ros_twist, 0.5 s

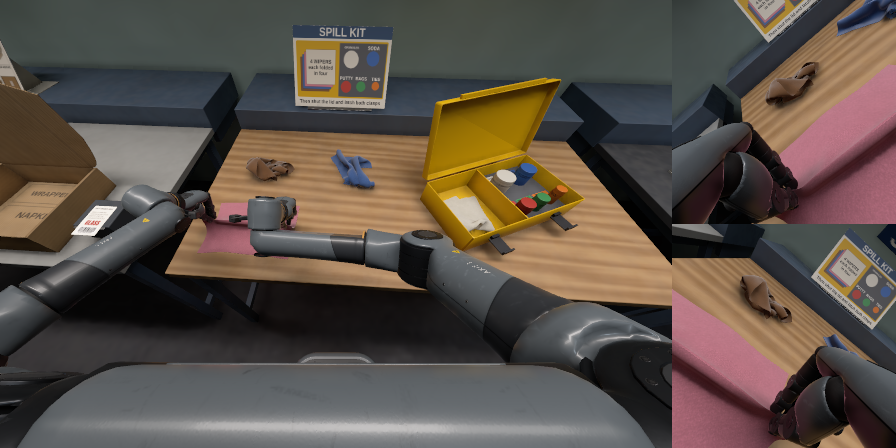R 544 167 67, 2 0 -100, 99 -10 3, 0, tips 17 33 125, 24 49 125, 6 48 125, -14 43 56. L 566 414 68, 2 0 -100, -100 8 -2, 0, tips 16 -36 124, 24 -50 125, 6 -48 125, -14 -43 56. Base. Head 0 55. Camera 122 0 659, 57 0 -82, 0 -100 0

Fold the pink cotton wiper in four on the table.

right_twist: {linear: {x: 0.000, y: 0.000, z: 0.026}, angular: {x: 0.00, y: 0.00, z: 0.00}}
right_gripper: {position: 0.000}
right_thumb: {thumb_x: 0.000, thumb_y: 0.000, thumb_z: 0.000}
right_index: {index_x: 0.000, index_y: 0.000, index_z: 0.000}
right_middle: {middle_x: 0.000, middle_y: 0.000, middle_z: 0.000}
right_ring: {ring_x: 0.000, ring_y: 0.000, ring_z: 0.000}
left_twist: {linear: {x: -0.001, y: -0.001, z: 0.025}, angular: {x: 0.00, y: 0.00, z: 0.00}}
left_gripper: {position: 0.000}
left_thumb: {thumb_x: 0.000, thumb_y: 0.000, thumb_z: 0.000}
left_index: {index_x: 0.000, index_y: 0.000, index_z: 0.000}
left_middle: {middle_x: 0.000, middle_y: 0.000, middle_z: 0.000}
left_ring: {ring_x: 0.000, ring_y: 0.000, ring_z: 0.000}
cmd_vel: {linear: {x: 0.000, y: 0.000}, angular: {z: 0.000}}
head: {pan: 0.00, tilt: 0.00}
